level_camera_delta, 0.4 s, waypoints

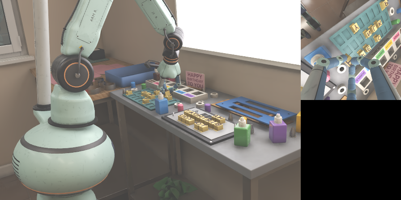R 31 390 1312, -17 90 40, 62 -22 75, 16, tips 0 -19 146, 7 4 142, -15 12 146. Base. Camera 471, -3 31 95, 100 9 0

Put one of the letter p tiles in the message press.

R560491424496500501485t500508497i500500500m507488495
